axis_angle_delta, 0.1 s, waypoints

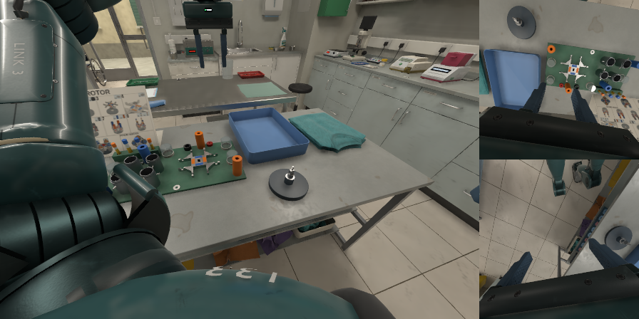R 370 -190 332, 0 0 -100, 0 100 0, 110. L 479 405 404, 0 -1 -100, -70 71 0, 50. Base. Head 35 41. Camera 98 48 492, 62 43 -66, 57 -82 0

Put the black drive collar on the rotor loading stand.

right position: 0.0 0.0 0.0
left position: -0.2 7.3 -2.6; rotation: 0.00 0.01 1.00 12.9
base: 0.0 0.0 0.0
head: -0.8 -0.3
